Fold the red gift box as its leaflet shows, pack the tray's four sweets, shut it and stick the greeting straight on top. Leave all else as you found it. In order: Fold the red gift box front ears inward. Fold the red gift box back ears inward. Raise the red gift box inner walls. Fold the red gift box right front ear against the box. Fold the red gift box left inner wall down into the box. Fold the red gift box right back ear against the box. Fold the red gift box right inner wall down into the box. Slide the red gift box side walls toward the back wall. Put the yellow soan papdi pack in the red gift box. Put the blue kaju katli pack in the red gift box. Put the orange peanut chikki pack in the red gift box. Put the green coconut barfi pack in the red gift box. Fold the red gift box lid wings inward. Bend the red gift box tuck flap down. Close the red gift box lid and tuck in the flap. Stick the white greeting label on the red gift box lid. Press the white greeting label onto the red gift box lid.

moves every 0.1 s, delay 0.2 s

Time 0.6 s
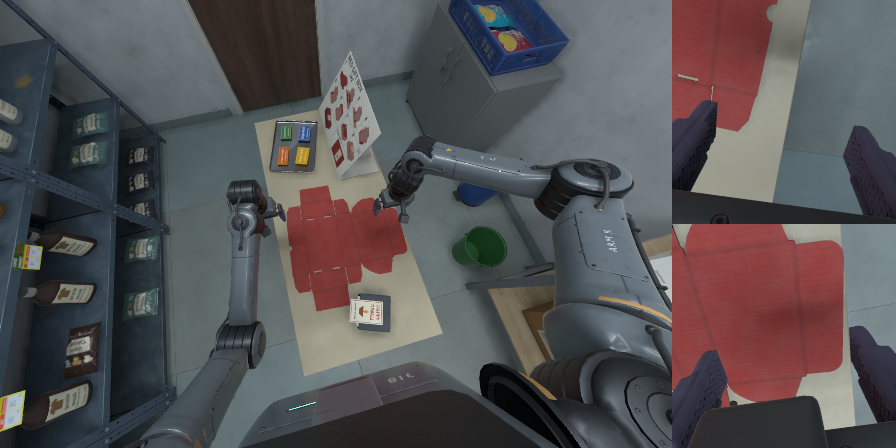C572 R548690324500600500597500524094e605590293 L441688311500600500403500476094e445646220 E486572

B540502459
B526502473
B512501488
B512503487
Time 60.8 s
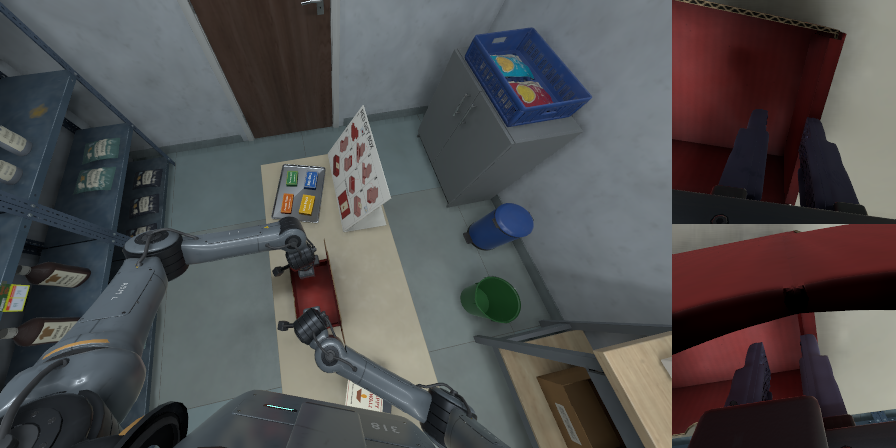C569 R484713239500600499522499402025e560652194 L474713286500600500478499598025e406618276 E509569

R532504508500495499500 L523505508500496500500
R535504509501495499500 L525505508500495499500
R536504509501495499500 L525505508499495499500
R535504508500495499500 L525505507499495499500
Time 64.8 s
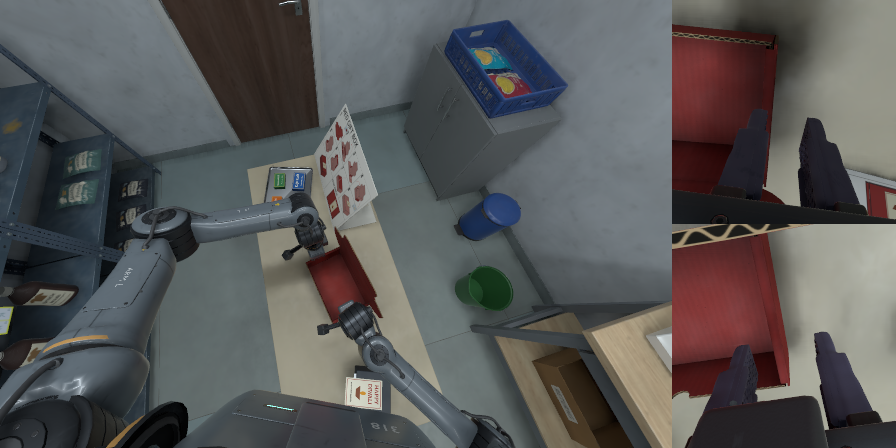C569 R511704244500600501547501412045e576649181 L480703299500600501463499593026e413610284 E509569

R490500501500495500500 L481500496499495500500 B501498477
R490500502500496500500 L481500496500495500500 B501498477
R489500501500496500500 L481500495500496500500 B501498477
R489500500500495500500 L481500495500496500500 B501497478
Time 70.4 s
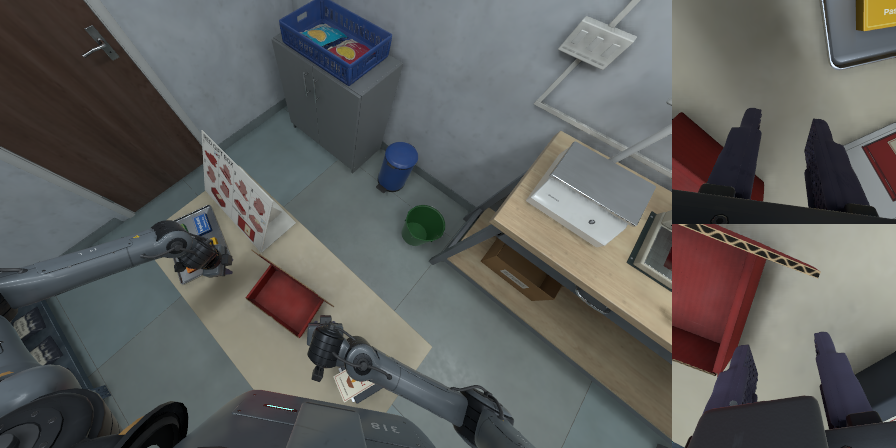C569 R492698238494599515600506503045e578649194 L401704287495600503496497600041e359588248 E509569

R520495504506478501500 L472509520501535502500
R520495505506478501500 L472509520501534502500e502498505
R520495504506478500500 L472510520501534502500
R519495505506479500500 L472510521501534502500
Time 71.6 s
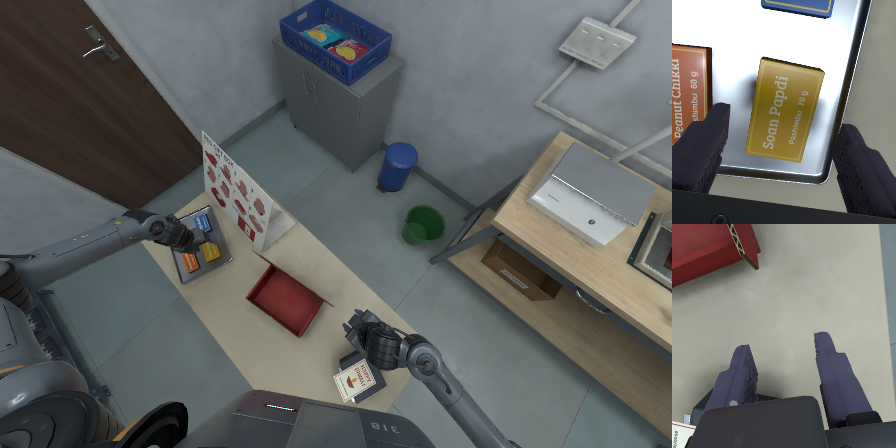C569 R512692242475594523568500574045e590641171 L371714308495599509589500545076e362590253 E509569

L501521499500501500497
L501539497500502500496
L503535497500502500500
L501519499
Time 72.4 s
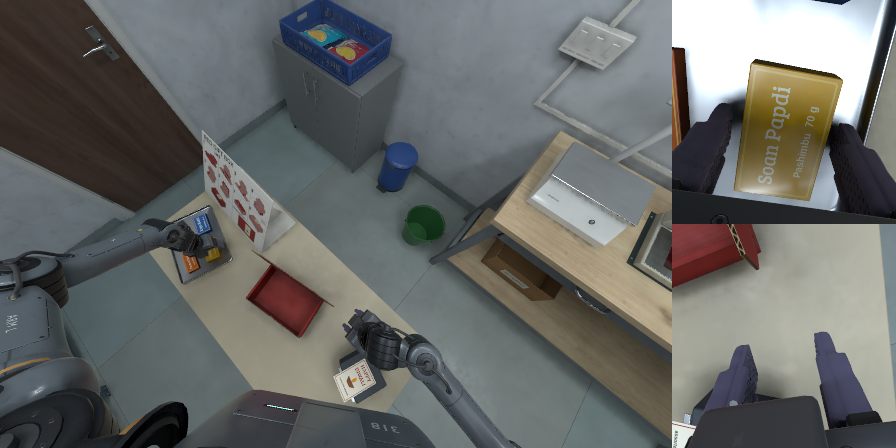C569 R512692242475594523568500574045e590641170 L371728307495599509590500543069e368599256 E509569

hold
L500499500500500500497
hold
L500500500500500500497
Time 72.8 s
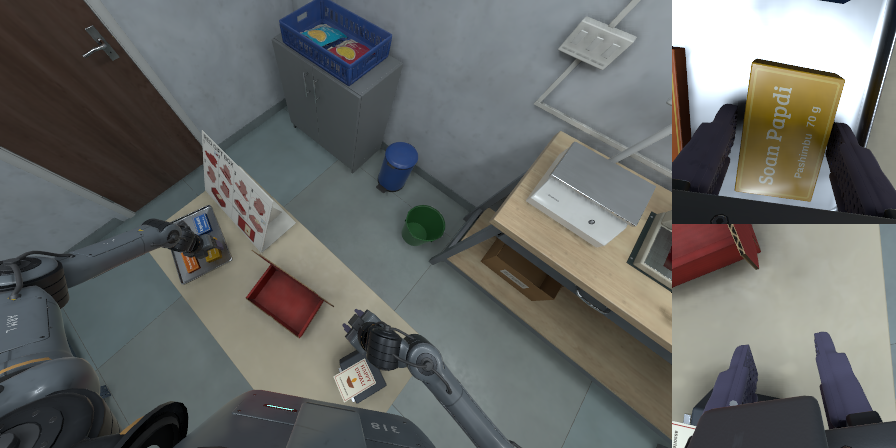C569 R512692242475594523568500574045e590641170 L371728307495599509590500543063e368599256 E509569

hold
L500500500500500500497
L500500500
L500500500500500500497
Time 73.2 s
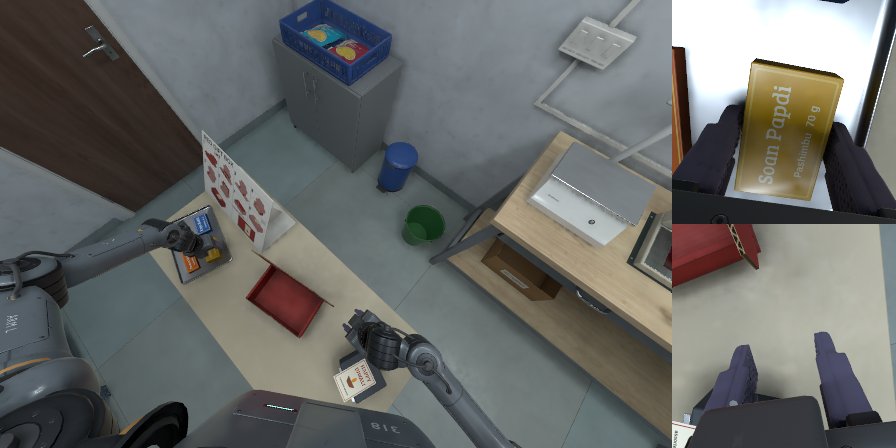C569 R512692242475594523568500574045e590641170 L371728307495599509590500543057e367599256 E509569

hold
L500500500500500500497
hold
L500498500
L500485500
L502471499
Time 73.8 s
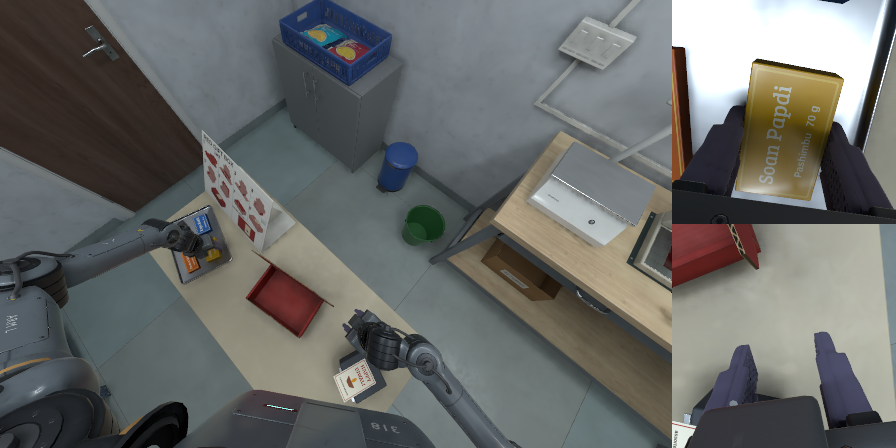C569 R512692242475594523568500574045e590641170 L371728307495599509590500543054e367599256 E509569

L510464493500498500500
L522465486500496499500
L534475479501494499500
L540485474501491499500
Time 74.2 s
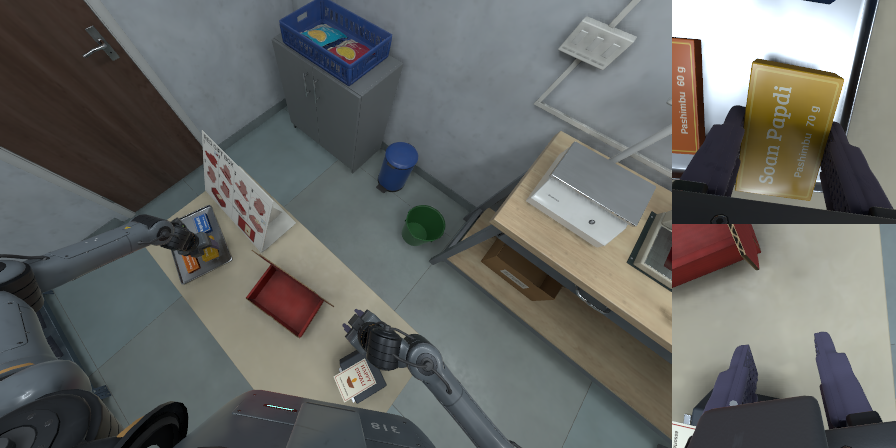C569 R512692242475594523568500574045e590641170 L373718305495599509590500544054e363592252 E509569

L542490472500490499500
L542491473500490499500
R500500500 L542493473500490499500e502501504
L543495472500490499500
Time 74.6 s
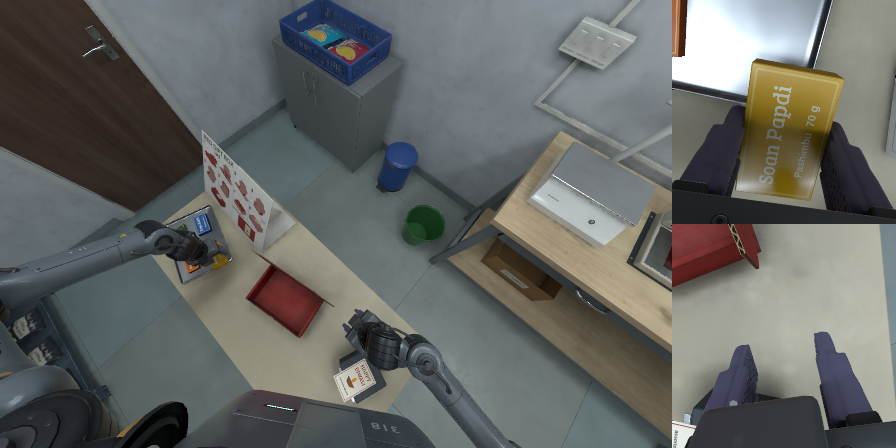C569 R512692242475594523568500574045e590641170 L390709295495599510584499555054e359587247 E509569

L543496473500490499500
L543498472500490499500
L543500473501490500500
L544501473501490499500
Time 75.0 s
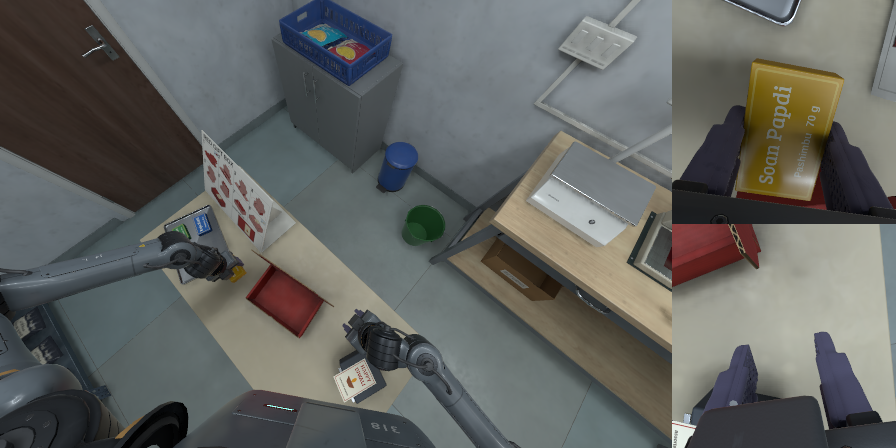C569 R512692242475594523568500574045e590641170 L408706283495599510574497567054e360589249 E509569

L544501472500490499500
L543501472500490499500
L543501473500491499500e527527519
L543501472500492500500e533531520
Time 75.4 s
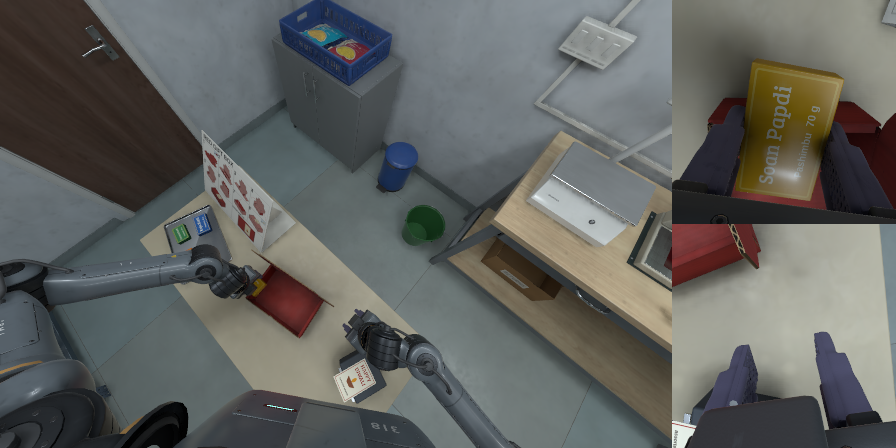C569 R512692242475594523568500574045e590641170 L428706271494599510563496578054e366598255 E509569

L543500472500495500500e539533519
L543501472e543533516
L543501472e552530520
L541501475e558521525
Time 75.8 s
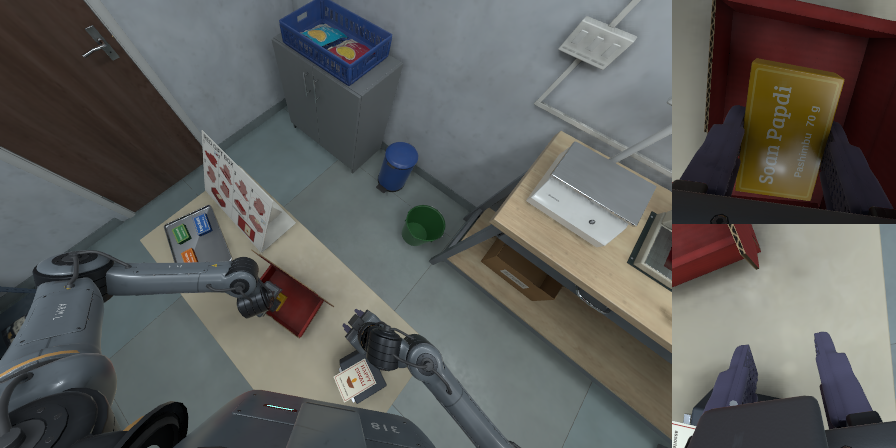C569 R512692242475594523568500574045e590641170 L447707259494599510554495584054e380611263 E509569

L525500486e539510518
Le514502506
hold
L499500500
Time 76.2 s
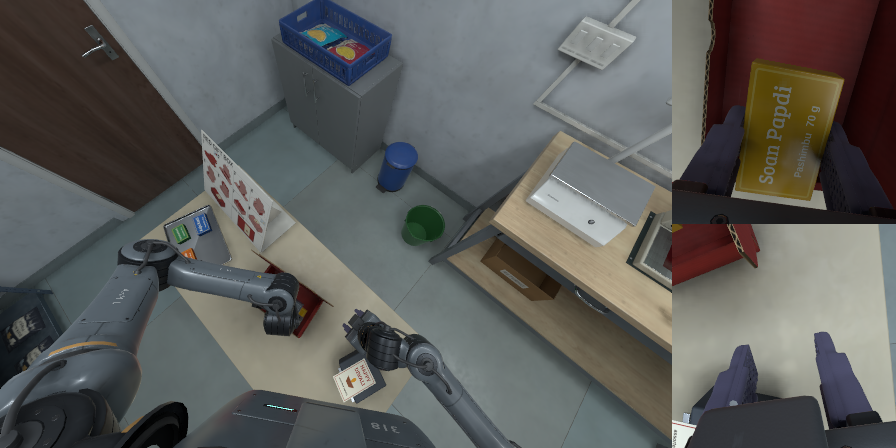C569 R513692242475594523568500574045e590641170 L463707249494599510554494584054e401621271 E509569

L501503500
L500517499
L499533499
L500540498
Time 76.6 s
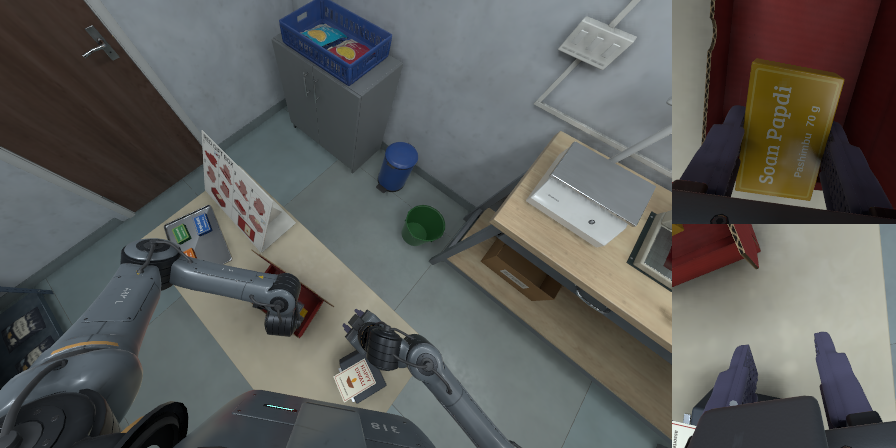C569 R512692242475594523568500574045e590641170 L463708249494599510554495584054e401621271 E509569

L500538499e501505495
L500528501
L500517502501500499512
L500508500
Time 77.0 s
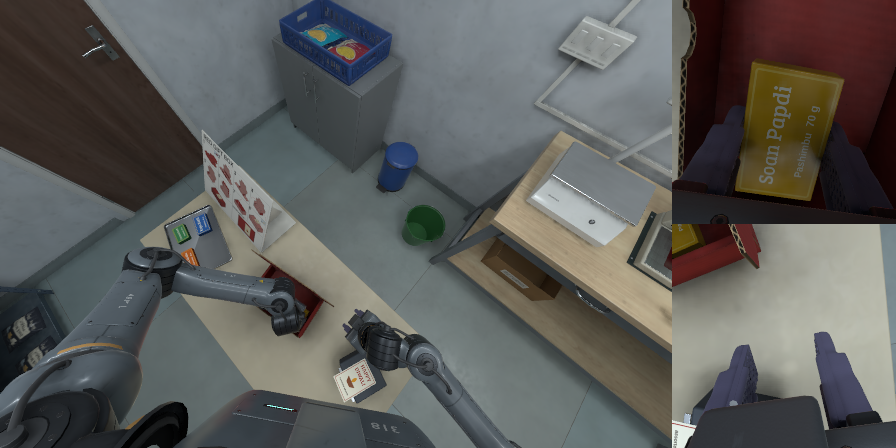C569 R512692242475594523568500574045e590641170 L462723248493599510554495584054e400624268 E509569

L500502499500500500500
hold
L500497500
L499481499
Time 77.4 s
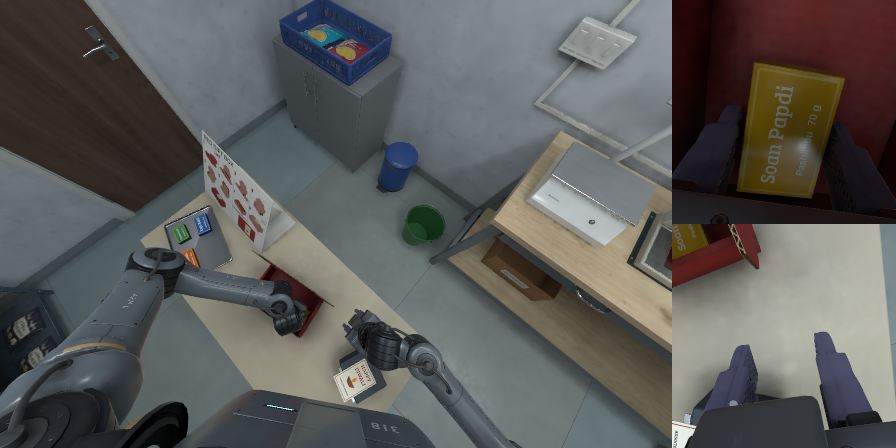C569 R512692242475594523568500574045e590641171 L462728248494599510554495584066e401625267 E509569

L498464499
L496454501e494491506
L491454505e497483515
L478466514e483472515
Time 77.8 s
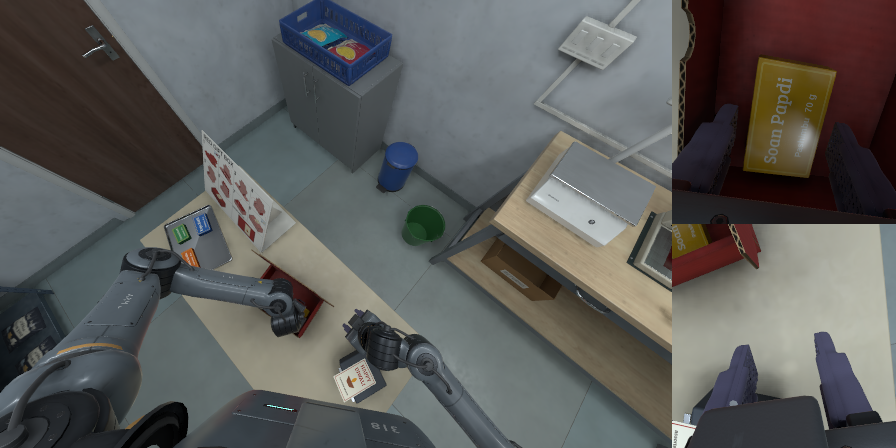C569 R512692242475594523568500574045e590641171 L462720248494599510554495584066e399623267 E509569

L465481522e464466503
L457492527500501501500e451468487
L456498528500502501500e451470478
L456501528501504502500
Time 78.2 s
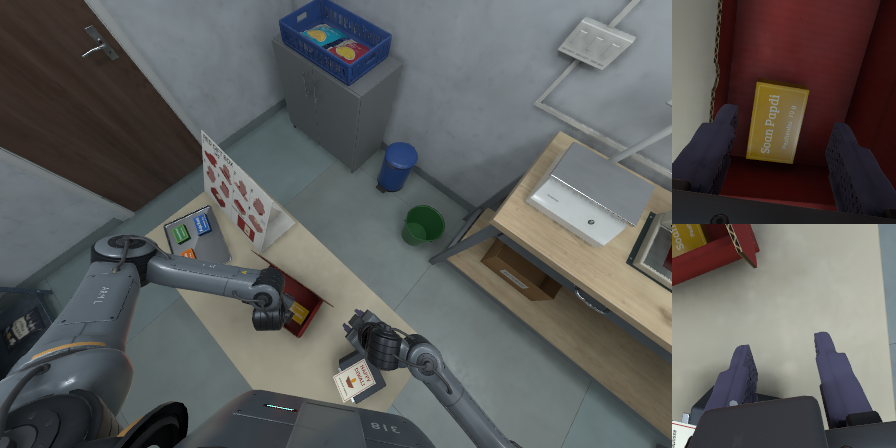C569 R513692242475594523568500574045e590641171 L453705253494599510554494584066e390612271 E509569

L457501530502506502510
L457501530502507502500
L457500529502507502500
L456500529501506502500
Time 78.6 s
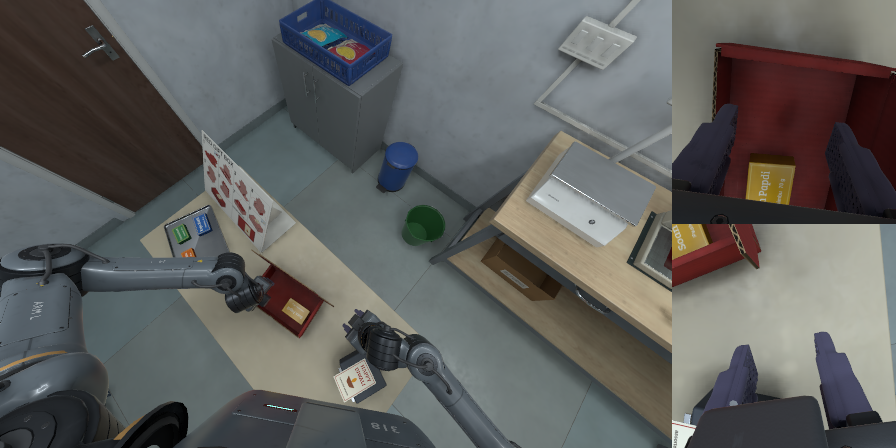C569 R512692242475594523568500574045e590641170 L434705266492599512559495581066e372600262 E509569

L457501529501506503500
L458502531502507503500
L459503532502507502500
L461504533502506502500
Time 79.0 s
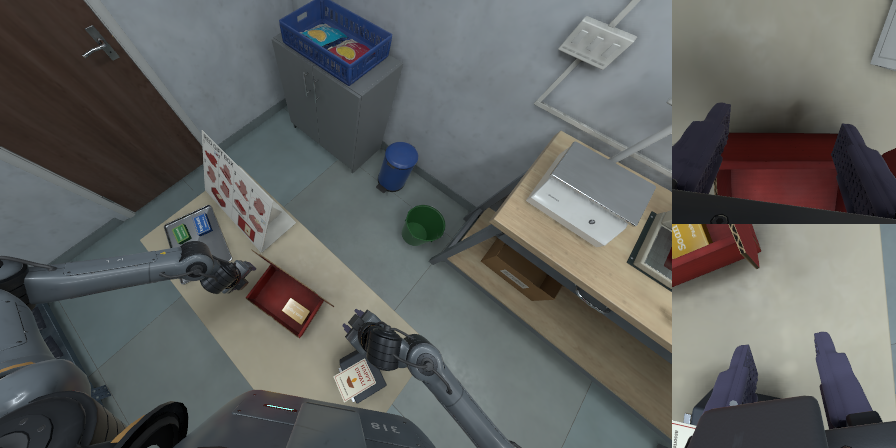C569 R512692242475594523568500574045e590641170 L415705279490598514566496575076e363590253 E509569

L463505535502506503500
L464505537502507503500e500494504
L464505537502507502500
L464505537502506502500
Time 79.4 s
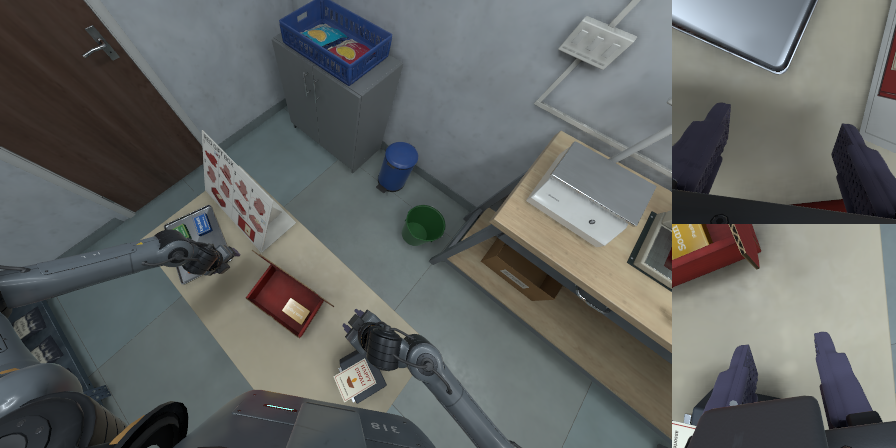C569 R512692242475594523568500574045e590641170 L397707293488598518574497568076e360587250 E509569

L464506536502506503500
L464506537502506503500
L464506537502506502500
L464506537502506502500
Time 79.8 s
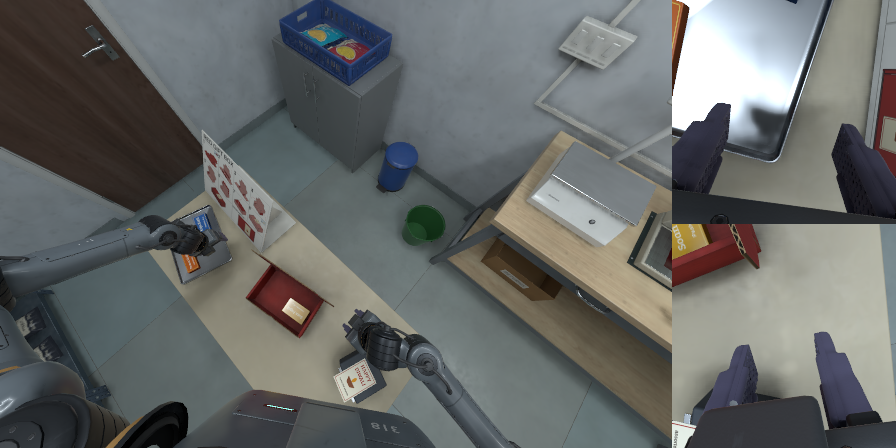C569 R512692242475594523568500574045e590641170 L381709310486597522580498560076e361586253 E509569

L464506536502506503500
L464506536501505502500
L467505534501503501500
L480502521
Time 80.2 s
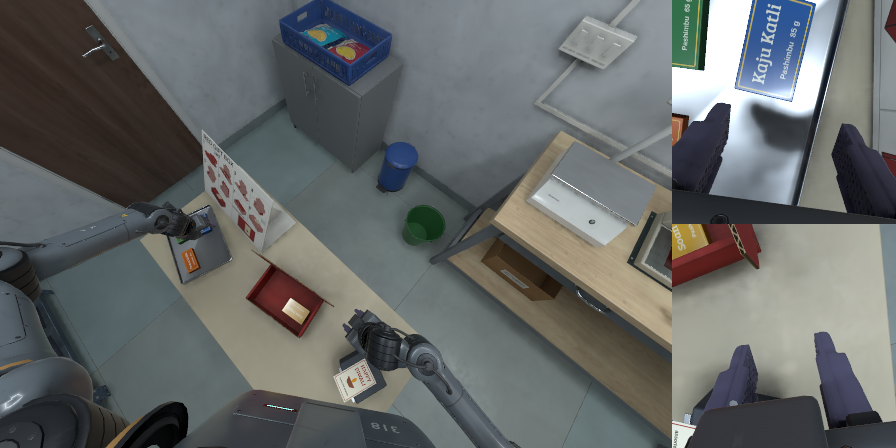C569 R512692242475594523568500574045e590641170 L365712326485595526586499552076e366590258 E509569

L493501506
hold
hold
L499520500500501501497
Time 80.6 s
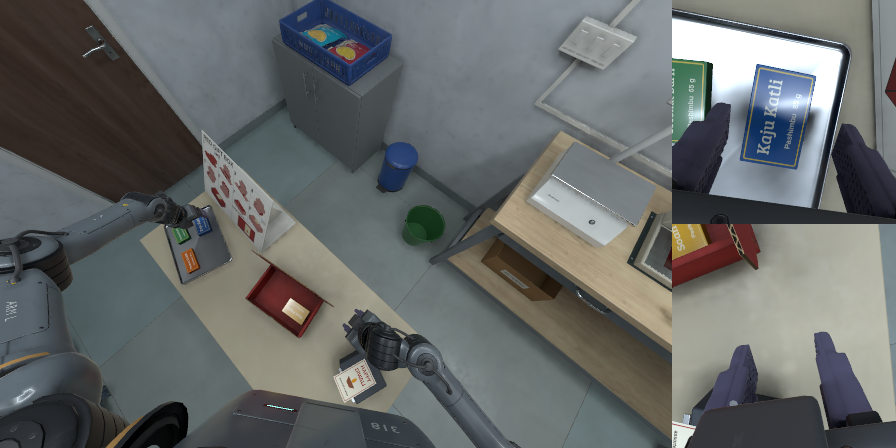C569 R512692242475594523568500574045e590641170 L356713336485595527587499549076e371594264 E509569

L498538500500502501500
L501535499500502500500
L500520499
L498508500
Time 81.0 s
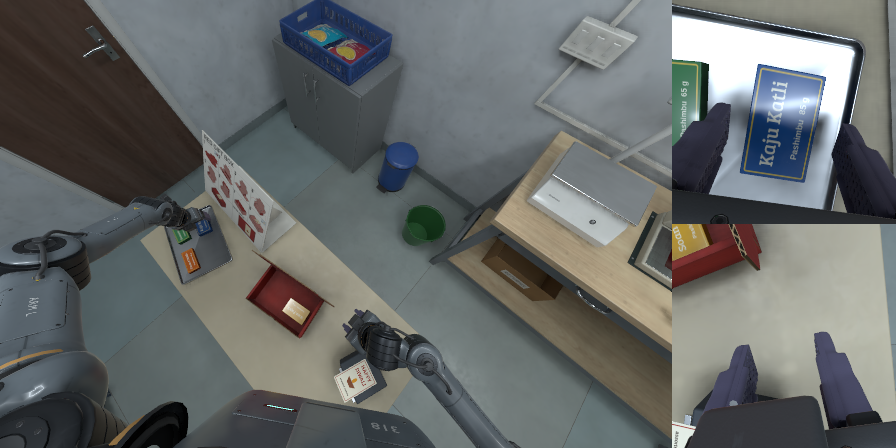C569 R512692242475594523568500574045e590641170 L355722336485595527588500548076e376601266 E509569

L499502500500500500497
L500500500
L500499500500500500497
hold
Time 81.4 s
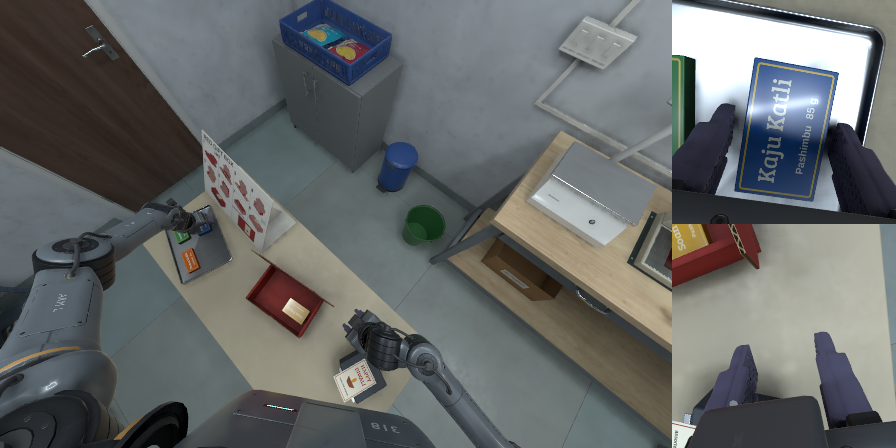C569 R512692242475594523568500574045e590641170 L355727335486595527588500547070e380605267 E509569

L500500500500500500497
hold
L500500500500500500497
hold
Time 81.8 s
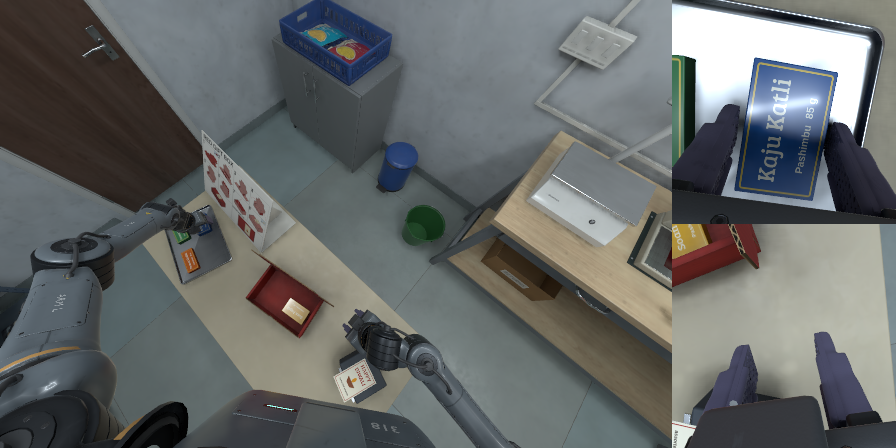C569 R512692242475594523568500574045e590641170 L355727335486595527588500547064e380605267 E509569

L500500500500500500497
hold
L500500500500500500497
hold
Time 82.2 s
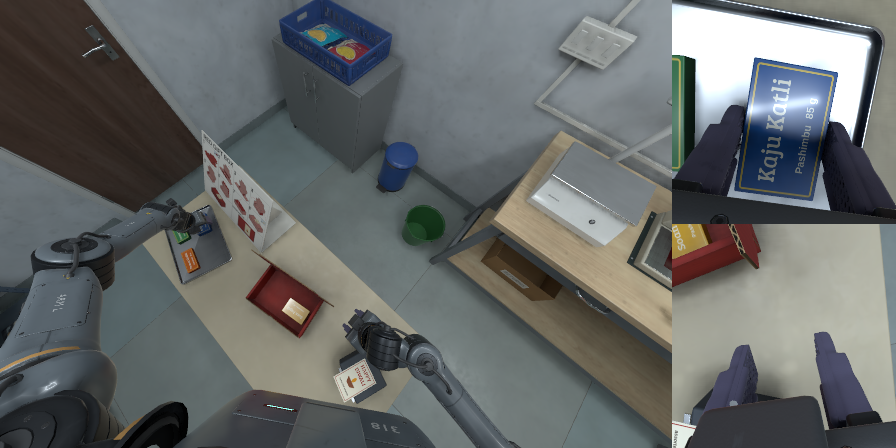C569 R512692242475594523568500574045e590641170 L355727335486595527588500547058e380605267 E509569

L500500500500500500497
hold
L500497500
L500484500
L501470499
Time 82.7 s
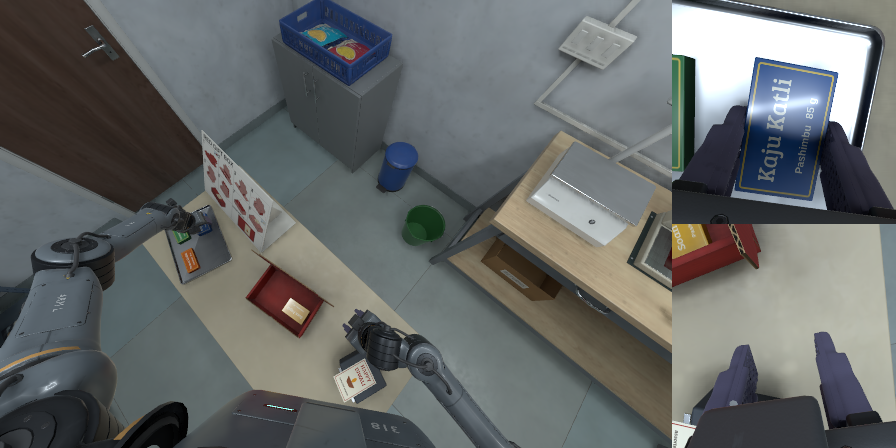C569 R512692242475594523568500574045e590641170 L355727335486595527588500547054e380605267 E509569

L509464490500498500500e471464486
L521467478500496500500
L531479469500494499500
L536489464500492499500
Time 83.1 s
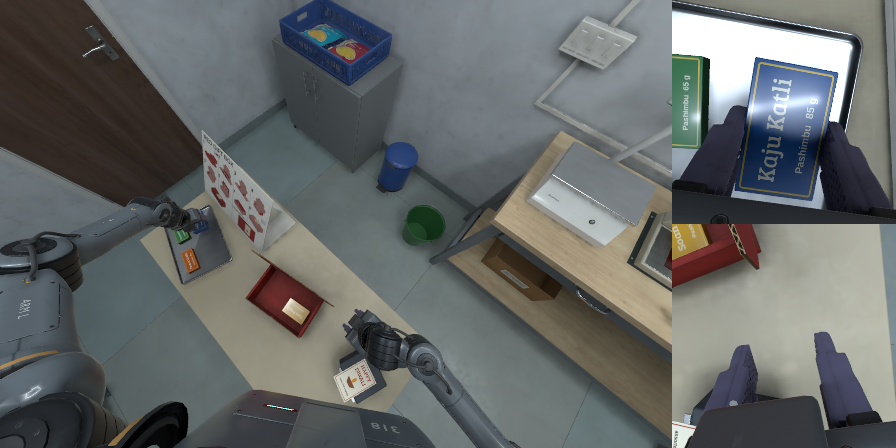C569 R512692242475594523568500574045e590641170 L357716333485595527588500548054e371595263 E509569

L538495462500491499500
L538496462501491499500
L537495463501491499500
L537495463500491499500
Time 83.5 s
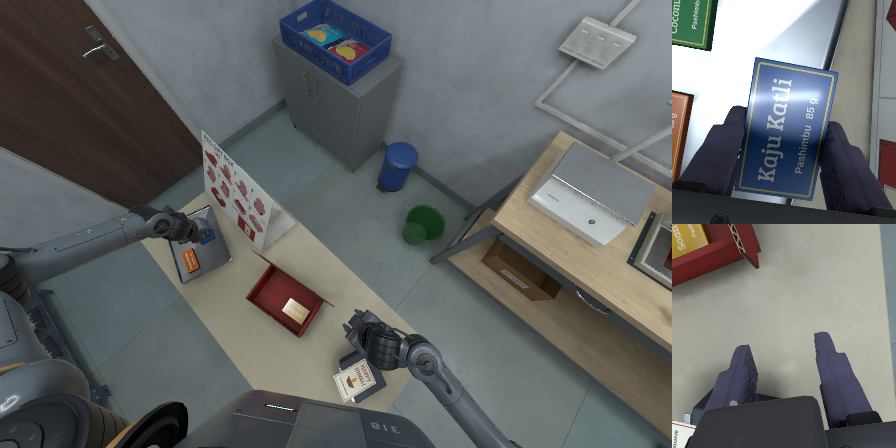C569 R512692242475594523568500574045e590641171 L372710318483595526581499558054e362587254 E509569

L537495462500491499500
L537495463501491499500
L537496463500491499500e503504504
L539496464500491499500e507507510
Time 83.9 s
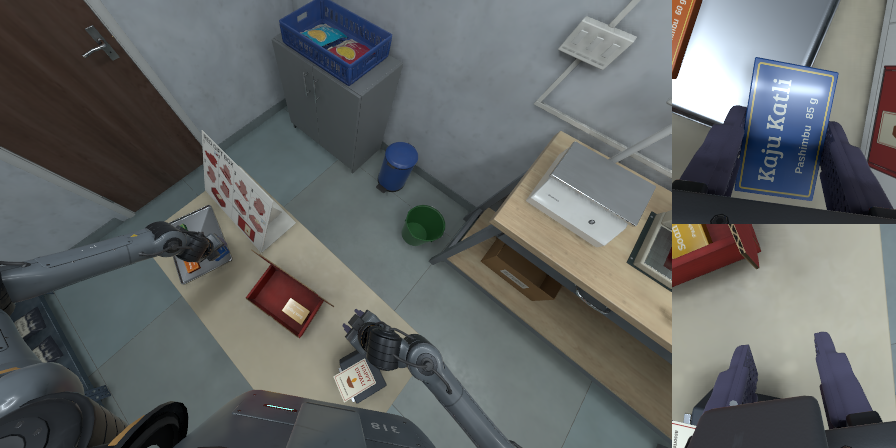C569 R512692242475594523568500574045e590641171 L388707302480595525573497569054e360587250 E509569

L540497467500491499500
L541499467500491499500
L543500469500491499500
L544501470501493500500
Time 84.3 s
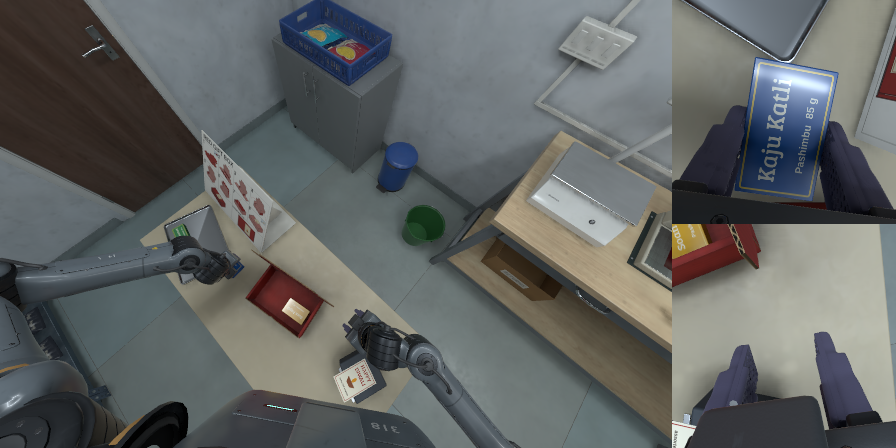C569 R512692242475594523568500574045e590641170 L405705286478595522562496578054e363590253 E509569

L545502471500496500500
L545502472500498500500
L545502472500499500500e550532528
L542502473e559522535
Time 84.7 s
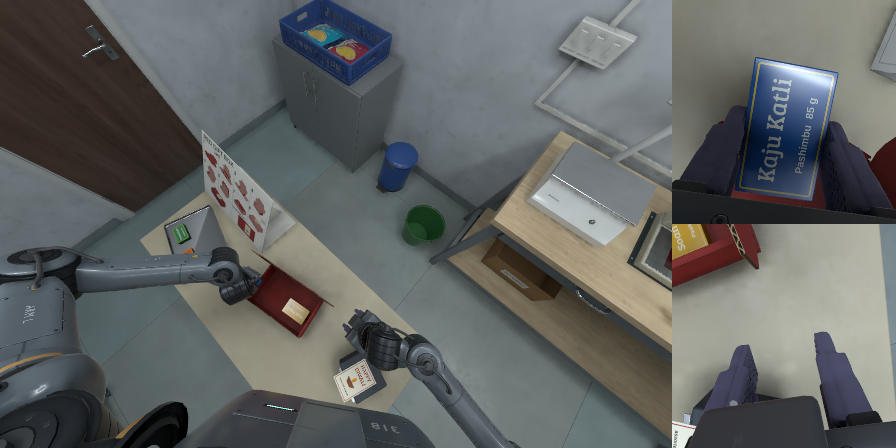C569 R512692242475594523568500574045e590641170 L424706273477595521554495584054e374602262 E509569

L525500485e542510526
Le516502510
L497500499
hold
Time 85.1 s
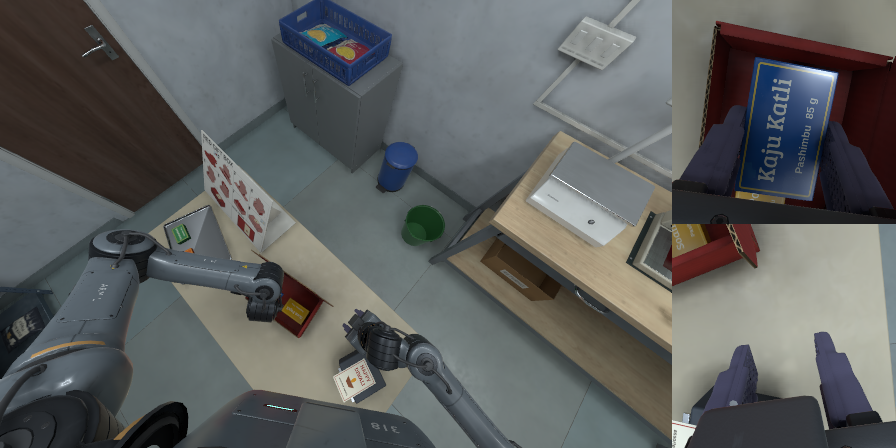C569 R513692242475594523568500574045e590641170 L441706262477595521554494584054e394612274 E509569

L501503500
L500517500e502501500
L499533500e502505497
L500539500e502508495
